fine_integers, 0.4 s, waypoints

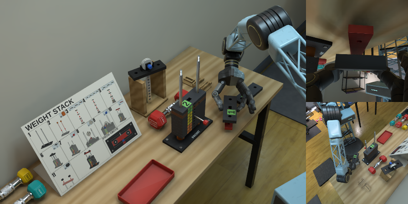R 679 -29 71, -66 50 -56, -61 -79 1, 47, tips 0 -37 175, 30 95 176, 0 34 177, -30 94 176. Camera -248 825 1186, 67 -35 -66, -49 -87 -4
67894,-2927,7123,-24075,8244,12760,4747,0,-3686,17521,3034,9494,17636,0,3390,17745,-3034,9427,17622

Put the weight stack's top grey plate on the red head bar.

67885,-2923,6147,-24165,8332,12709,3259,0,-662,16459,3034,9487,17642,0,-1032,15793,-3034,9424,17621
